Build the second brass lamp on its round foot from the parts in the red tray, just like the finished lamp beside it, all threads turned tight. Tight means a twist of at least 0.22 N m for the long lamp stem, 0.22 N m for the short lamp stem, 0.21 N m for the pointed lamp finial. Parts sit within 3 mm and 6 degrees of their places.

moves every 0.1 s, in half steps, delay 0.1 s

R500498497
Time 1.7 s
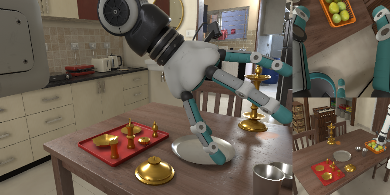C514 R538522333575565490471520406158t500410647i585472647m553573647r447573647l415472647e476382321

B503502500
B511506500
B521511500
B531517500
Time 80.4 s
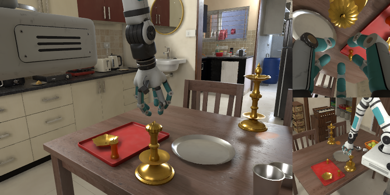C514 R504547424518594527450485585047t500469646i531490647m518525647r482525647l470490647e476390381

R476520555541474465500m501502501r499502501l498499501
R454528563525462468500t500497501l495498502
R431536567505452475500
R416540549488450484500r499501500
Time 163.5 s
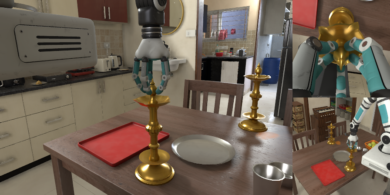C514 R502527408500600500526500404032t500476646i522493646m513519647r485519647l478492646e469378364

R500498497500400500500t500499500i501500500m501501500r500501500
R500498497500400500500t500499500i501500500m501501500r500501500
R500498497500400500500t500499500
R500498497500400500500
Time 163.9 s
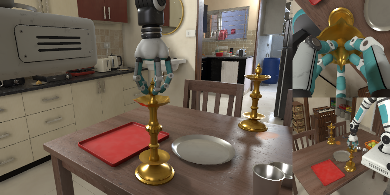C514 R502527408500600500586500449034t500475646i523492646m514520647r485520647l476492646e469378364

R500498497500400500500
R500500497500400500500i501500500
R500500497500402500500
R500498497500402500500
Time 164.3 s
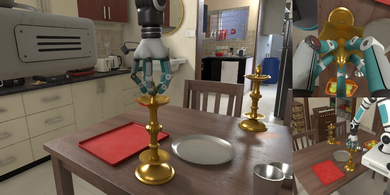C514 R502527408500600500597500522035t500475646i524492646m515521647r485521647l476492646e469378364

R500498497500400500500
R499498496500400500500
R500498497500400500500
R499498498500400500500
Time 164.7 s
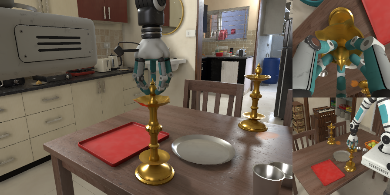C514 R502527408500600500563500578035t500475646i525492646m515521647r485521647l476492646e469378364

R499498498500400500500
R500498497500408500500
R500498497500444500500
R500500497500480500500
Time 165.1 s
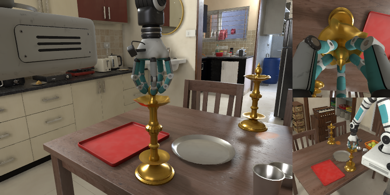C514 R502527408500600500485500599035t500475646i525492646m515521647r485521647l476492646e469378364

hold
R500498497
Rt500501500i499500500m499498500r501498500l501500500
Rt500505500i496501500m497495500r503496500l504501500
R500498497500502500500t500508500i493502500m495493500r505493500l508502500
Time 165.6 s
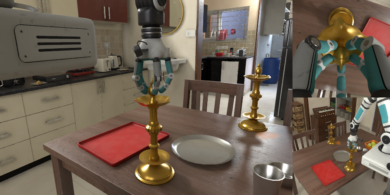C514 R502527408500600500476500597035t500475646i525492646m515521647r485520647l476492646e469378364

R500498497500504500500t500510500i490503500m494491500r507491500l510503500
R500500497500514500500t500504500m499499499r501499499
R500502497500548500500t500505496i494502496m494492494r506493494l507502495
R500504497500582500500t500511492i486505490m489486488r510485488l514504489
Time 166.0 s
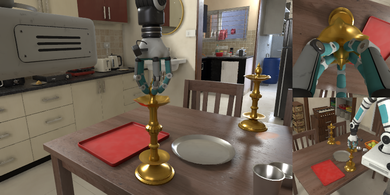C514 R502526408500600500481500598026t500479648i520493648m513517649r488517649l480494648e469378364

R499504498500598500500t500514491i481506487m485481486r513480486l520505486
R500502497500604500500i482507488m486483487r512482487l519505488
R500502497500604500500i483507489r512483488
R500502497500604500500l518506489
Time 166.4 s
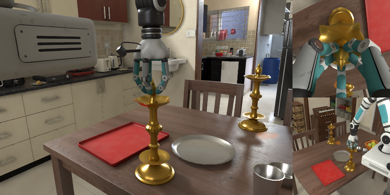C514 R502527408500600500548500588024t500480646i519493646m512516646r489516646l481494646e469378365

R500502497500604500500r511483489
R500504497500604500500
R500504497500590500500
R500504497502572499500
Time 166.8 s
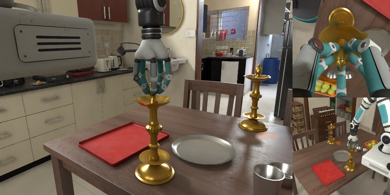C514 R502527408500600500596500527024t500480646i519493645m512516646r489516646l481494645e469378365

R500504497502560499500
R500504497500556500500
R500506497500556500500
R500504497500556500500i484508490m486485489r510482489l518504490
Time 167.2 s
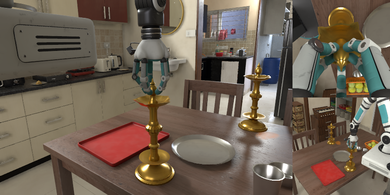C514 R502527408500600500598500478024t500480646i519493645m512516646r489516646l481494645e469378365

R500504497501556502500
R500504497501556502500
R500504497500556500500
R500504497500558500500i484510490m484486489r508481489l518502490
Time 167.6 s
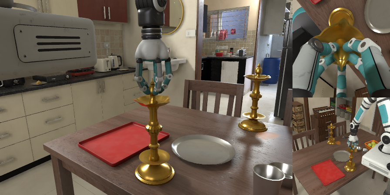C514 R502527407500600500580500440024t500480646i519493645m513515646r490517646l481495645e469378365

R500504497500558500500
R500504497500558500500i485512490m482487489r506480489l519500490
R500504497500558500500
R500504497500558500500i487515490m480490489r504478489l520495490
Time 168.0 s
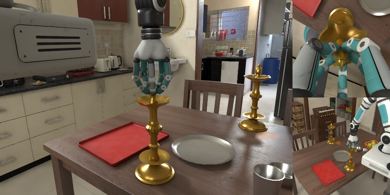C514 R502527408500600500548500412024t500480646i517490645m515513646r492518646l480498645e469378365

R500504497500542500500i488517490m479491489r502477489l521493490
Ri489519491m478492489r501476489l522491490
Rm477493489r500476489l522490490
Ri489520490r500475488l523489489
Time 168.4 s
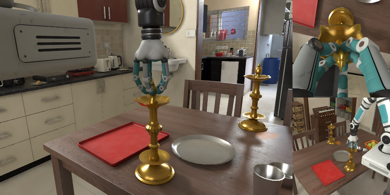C514 R502528408500600500522500402024t500480646i517489645m515512645r493519646l480499645e469378365

R500498497500500500500t501514492i488517490m476494489r499475488l523488489
Rt501515492i486509491m476495490r499476489
Rt501517491i487498494m484491490r501480490
Ri488490497m499488495r508488493l521497489
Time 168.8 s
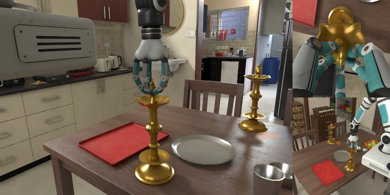C514 R502527407500600500523500403023t500477647i518508642m500517643r486510644l482492645e469378365

Ri486487496m507487497r513493493l515510491
Ri485485496m508485497r515496494l509517493
R500498497t500517491i483483495m509483496r516496494l509520493
Ri482481494m510482496r516496494l508521492
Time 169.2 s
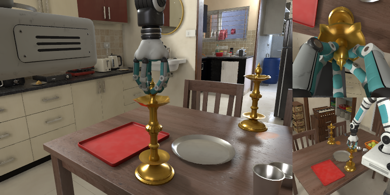C514 R502527407500600500522500402023t500478646i519508643m498518643r483507644l488484644e469378365

R502500499i481481493m510481496r516497494l508523492
Rt500517490i480482492m512480495r517497493l507525491
Rm512479494r518498493l507526491
R503502500500494500500t500509495i489494496m502491497r506497497l507507495
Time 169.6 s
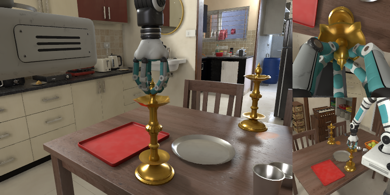C514 R502527407500600500521500402022t500478646i520507643m499518643r484507644l484490645e469378365

R504504502501486502500t500501500i499501500m499501500r498498500l504491500
R501506504501480502500i500502500m498502500r497498500l503488501
R501506504500480500500t500501499i501500500m499502500r497498500l503491500
R503502503500484500500r497499499l502495499
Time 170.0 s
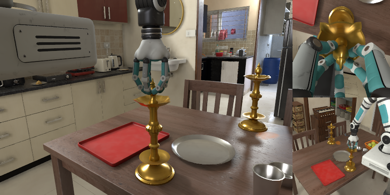C514 R502528407500600500528500404024t500476647i521508643m499518643r485510645l481494646e469378365

Rt500499499i501498500m501501500l501497499
R502496499502496499500t500495500i504496500m505503500r496503499l498495499
R500492500t500491500i509490502m514508501r495512500l491495500
R500486500500498500500t500489500i511486502m519513501r495519501l485497500
